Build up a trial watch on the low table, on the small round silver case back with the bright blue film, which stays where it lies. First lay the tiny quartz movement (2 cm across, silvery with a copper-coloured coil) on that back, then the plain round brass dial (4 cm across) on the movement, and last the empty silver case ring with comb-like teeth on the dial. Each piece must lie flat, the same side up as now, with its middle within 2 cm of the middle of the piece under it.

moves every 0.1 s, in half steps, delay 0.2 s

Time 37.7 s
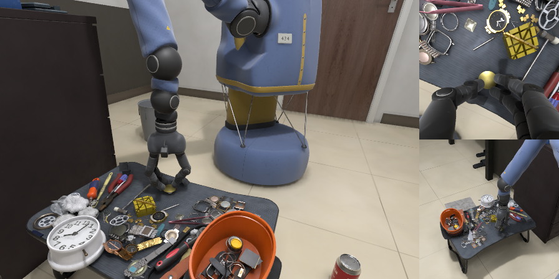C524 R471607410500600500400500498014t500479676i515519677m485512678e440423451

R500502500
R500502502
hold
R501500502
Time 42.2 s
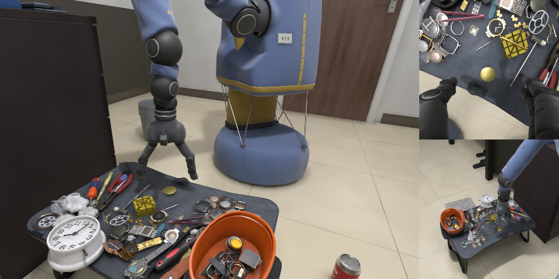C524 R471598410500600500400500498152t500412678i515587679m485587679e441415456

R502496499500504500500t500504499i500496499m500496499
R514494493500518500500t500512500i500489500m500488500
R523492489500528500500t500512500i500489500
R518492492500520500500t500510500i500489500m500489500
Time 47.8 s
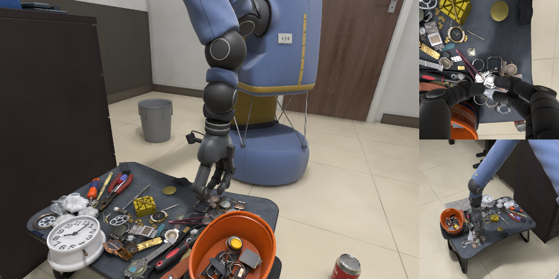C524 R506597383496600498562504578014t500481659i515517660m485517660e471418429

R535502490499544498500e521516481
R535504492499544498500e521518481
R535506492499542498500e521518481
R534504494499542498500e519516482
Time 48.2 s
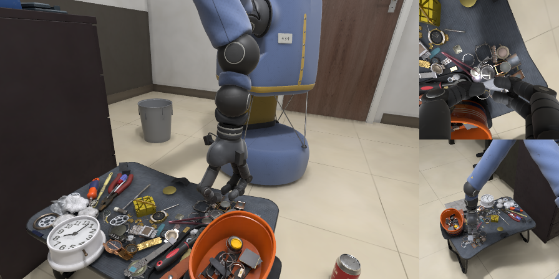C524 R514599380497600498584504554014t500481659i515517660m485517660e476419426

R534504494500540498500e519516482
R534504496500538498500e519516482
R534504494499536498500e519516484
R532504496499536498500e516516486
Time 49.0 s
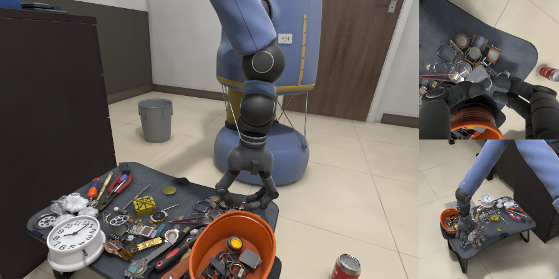C524 R527602378498600499600502504014t500481659i515517660m485517660e483423421

R525504500500526498500e511514488
R523502500500524498500e511514490
R521502499500522498500e511512490
R520502501500520498500e511512490
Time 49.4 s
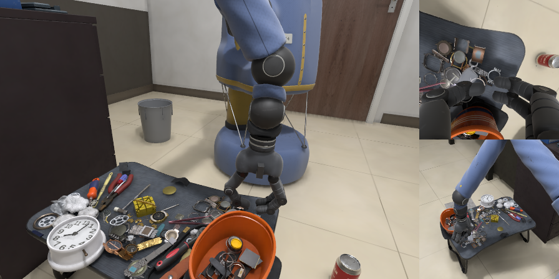C524 R532603378499600500599501483014t500481659i515517660m485517660e487425418

R518502501500518498500e506512491
R515502500500516500500e506512491
R513500499498512500500e506510493
R510498501498510500500e505508495
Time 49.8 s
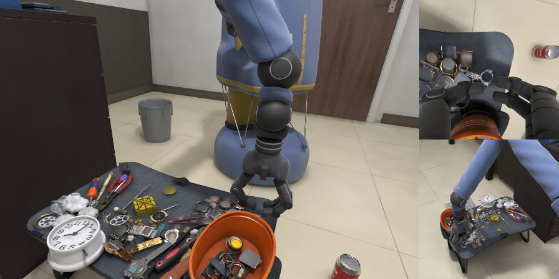C524 R536604378500600500595500469014t500481659i515517660m485517660e489426417

R508498502500508500500
R506498501500506500500
R504498501500504500500
hold
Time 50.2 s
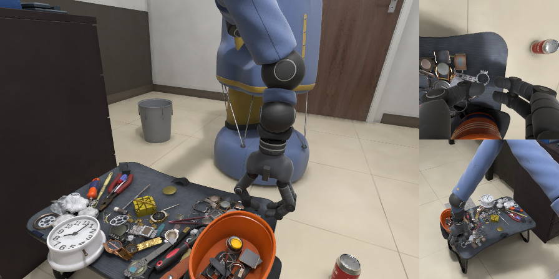C524 R538605377500600500592500461014t500481659i515517660m485517660e490427416

hold
R502498500
R502502500500500498500e488518497
R501506502e478528497
R500510502e476532496
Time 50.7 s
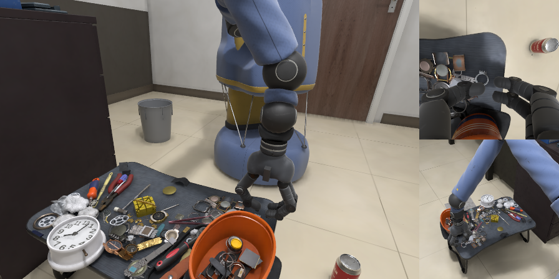C524 R539605377500600500591500460014t500481659i515517660m485517660e489428416

R500510502e485528494
R500508500e491522494
R500508500
R502510500
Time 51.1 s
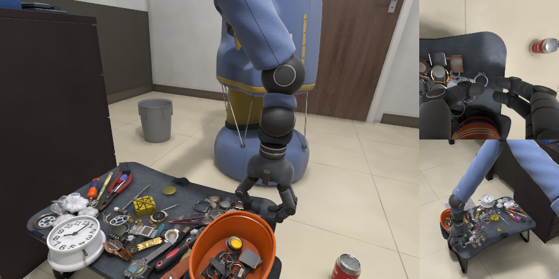C524 R539608377501600500591500459014t500481659i515517660m485517660e486432416

R501510502
R502508500
R500506500
R500508500
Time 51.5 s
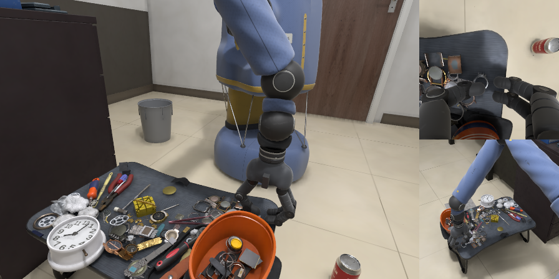C524 R539611378500600500591500459014t500481659i515517660m485517660e486434415

R500508500
R500510500
R500508502
R500508502
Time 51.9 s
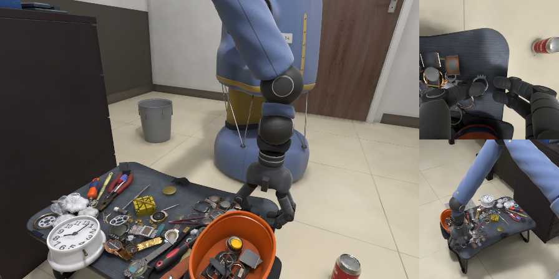C524 R539613377501600500591500460014t500481659i515517660m485517660e487436414

R502504500
R500496500
R500494502
hold
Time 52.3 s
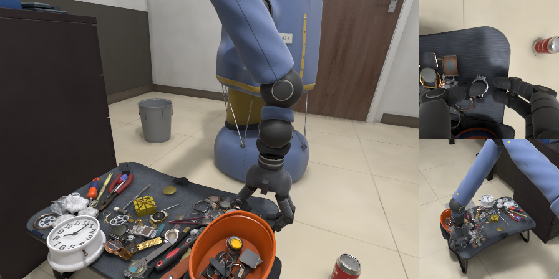C524 R539614377500600500591500460013t500482658i515517660m485517660e487437413

hold
hold
hold
Rt500505500i500496500m500495500
R500498500
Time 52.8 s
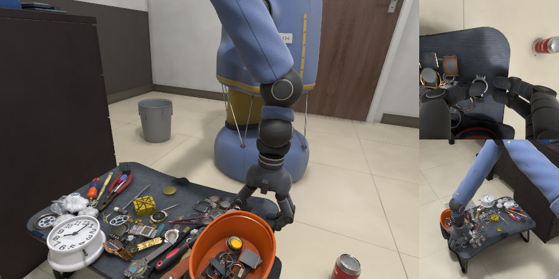C524 R539614377500600500591500460014t500481659i515517660m485517660e487437413

Rt500505500i500496500
Rt500504500i500495500m500495500
Rt500498500m500495500
Ri500495500m500495500
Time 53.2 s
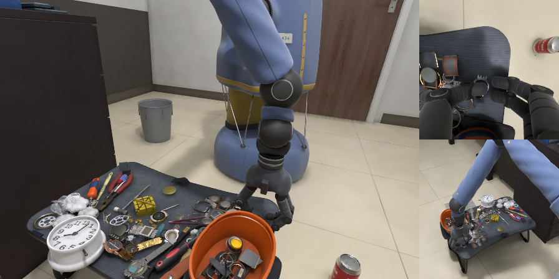C524 R539614377500600500591500460003t500487659i515513660m485512660e487437413

Ri500495500m500496500
Rt500503499i500500499m500500499
Rt500506498i500500499m500499499
R501498502t500507497i500499498m500498498
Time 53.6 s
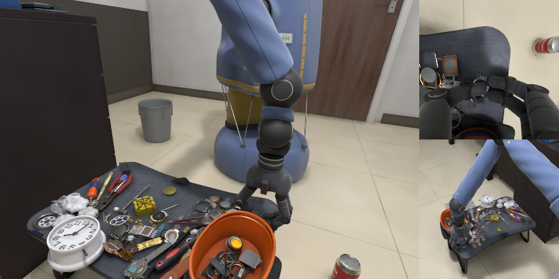C524 R539614377501600500591500460000t500485659i515508660m485507660e487437413

Rt500505498i500498499m500498499
hold
R500498500m500497499
hold
hold
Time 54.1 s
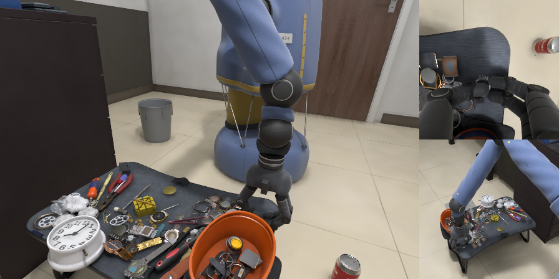C524 R539614377501600500591500460000t500489658i515508659m485508659e487437413

hold
hold
hold
R500492502
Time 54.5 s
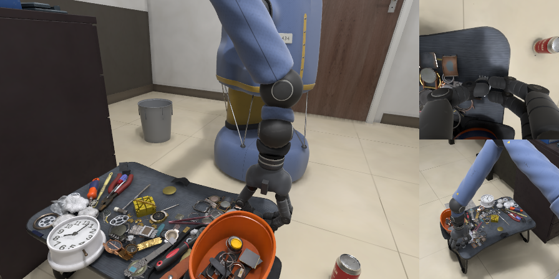C524 R539614377501600500591500460000t500489658i515508659m485508660e487437413

R500484502
R500474502
R501466504i500497499m500496497
R496460516
R487456528
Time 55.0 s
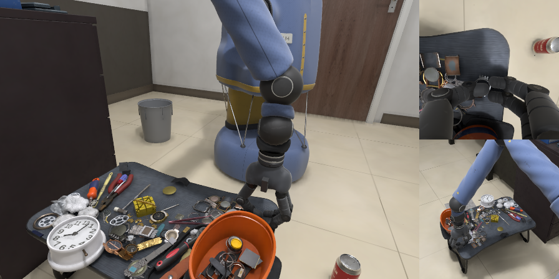C524 R539611378501600500591500460000t500489658i515508659m485508660e485434415

R457466539
R429478544
R412488544
R409490541
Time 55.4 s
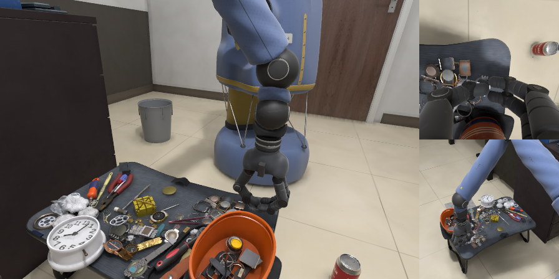C524 R533604384501600500591500460000t500489658i515508659m485508660e475429422

R408494538e429498544
R408496536
R408496536
R406496536
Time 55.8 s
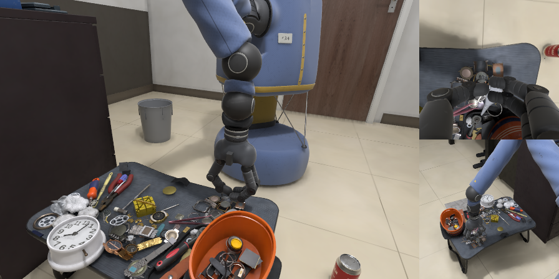C524 R517603391501600500592499460000t500489658i515508659m485508659e462428429

R406498536500500502500
R408498536e439504553
R408502536
R411504533
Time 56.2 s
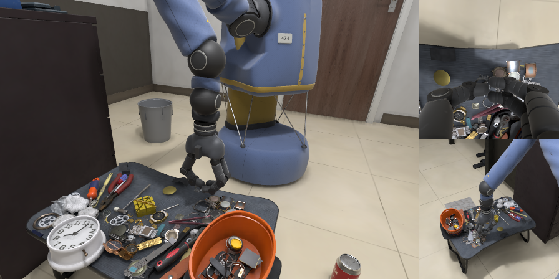C524 R495603399501600500592499460000t500489658i515508659m485508659e443428445

R427512529
R449514520
R470516513
R483516508
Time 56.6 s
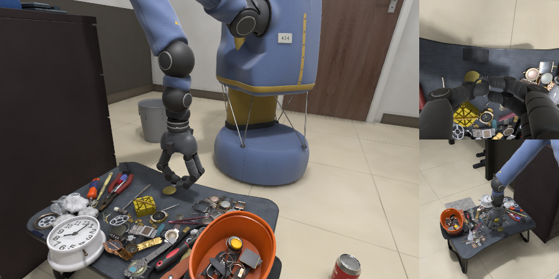C524 R478605406501600500592499460000t500489658i515508659m485508659e433430454

R493510504499502504500e502510490
Re507504489
R500494500500500502500
hold
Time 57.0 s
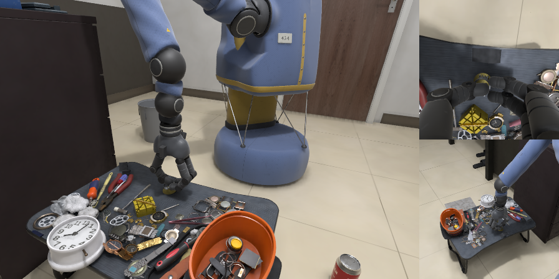C524 R475608407500600500591500459000t500489658i515508659m485508659e433431453

R500498502
R501502502
R503506503
R502508500
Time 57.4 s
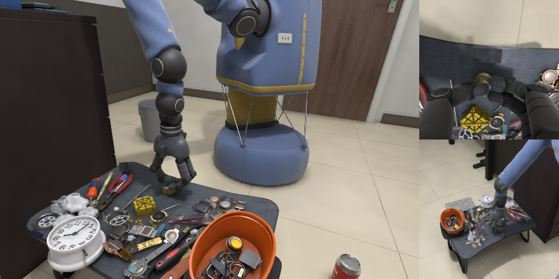C524 R475608407499600500591500459000t500489658i515508659m485508659e433431453

R500510500
R500508500
R500496500
hold
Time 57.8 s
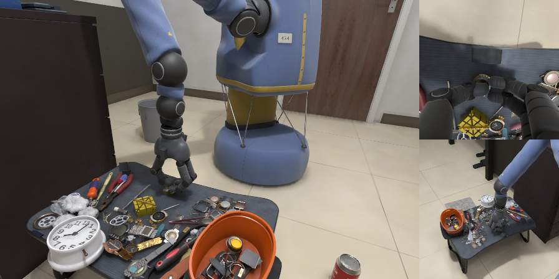C524 R475611407499600500591501459000t500489658i515508659m485508659e433433452

hold
hold
hold
hold
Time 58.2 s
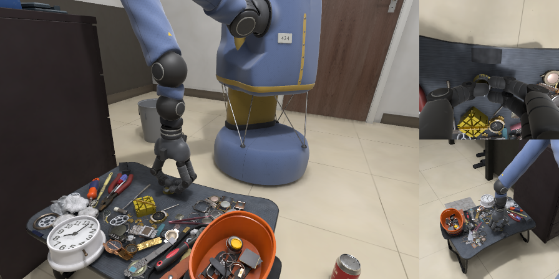C524 R475610407499600500591500459000t500489658i515508659m485508659e433433453

R501496502500500498500t500503499m500496498
R504496501t500501499i500499499m500498499
R504496499t500499500i500501500m500501500
R504494499t500498499i500502500m500502500
R502492499t500497499i500504500m500504500
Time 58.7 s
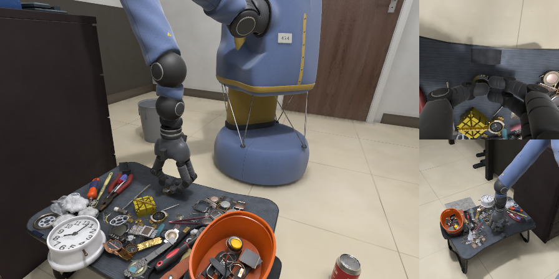C524 R476610407500600500591500459000t500488658i515508659m485508659e433433453

R502488499t500493500i500508500m500509500
R502484500i500508501
R501478502t500496501m500506501
R500470502
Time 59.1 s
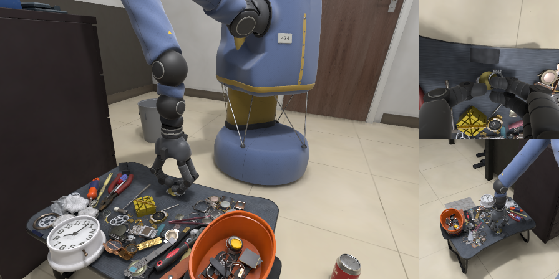C524 R476609407500600500591500459010t500482658i515515659m485515659e433432453

R500460500
R502454500e505470514
R501456502
R500470500
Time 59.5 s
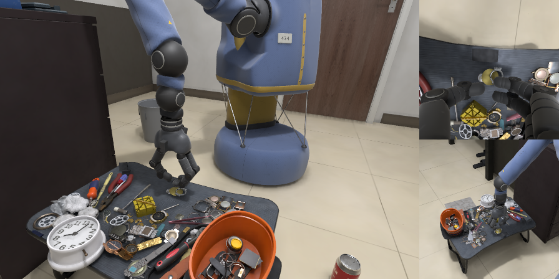C524 R476602407500600500591500459014t500481658i515517660m485517660e433426456

hold
hold
hold
R512510501
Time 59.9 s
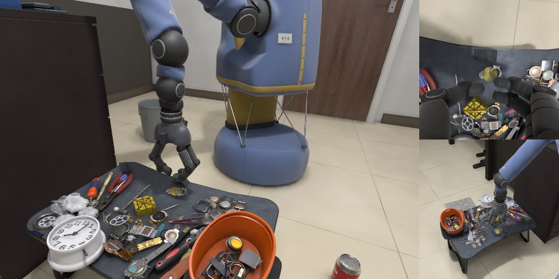C524 R476598407500600500591500459014t500481658i515517660m485517660e434423458

R525522498501500502500
R534534496503500505500
R536538495
R532536498501500504500e527532451
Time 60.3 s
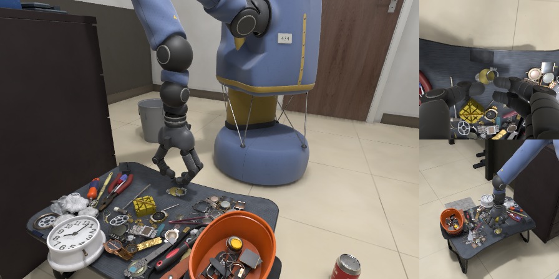C524 R480603406499600501591502459014t500481658i515517660m485517660e436427452

R521530499e527524459
R515520500501500504500e523520467
R508514500e516516477
Re510510486
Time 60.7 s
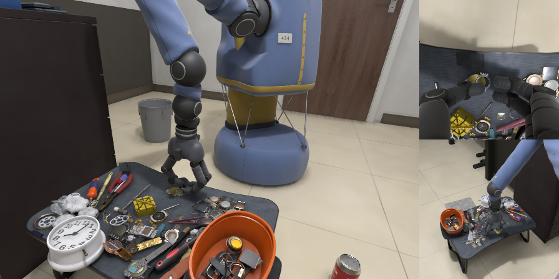C524 R485610406496600503591505459014t500481658i515517660m485517660e442432443

R502500500
hold
hold
hold
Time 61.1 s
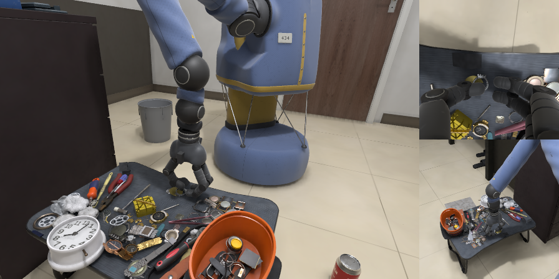C524 R485611406495600503591505459014t500481658i515517660m485517660e444432442

R500500502
R498506500
R498506500
R500504500
R501504502
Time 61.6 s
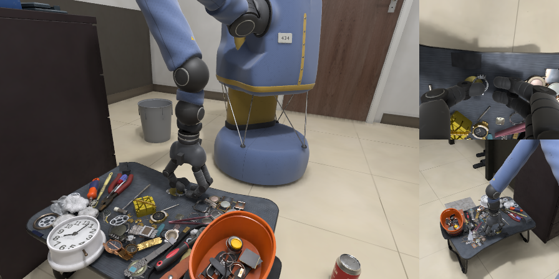C524 R485613405495600503591505459014t500481658i515517660m485517660e443434441

R500504502
R500502500
R500496500
hold
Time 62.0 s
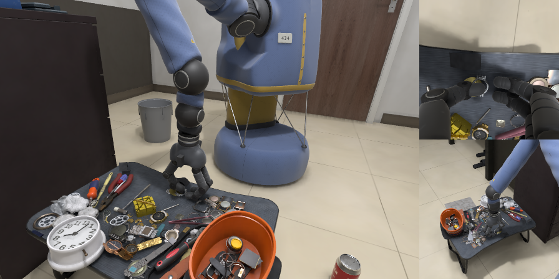C524 R485614406495600503591506459013t500481658i515517660m485517660e444434441

hold
hold
hold
hold
hold
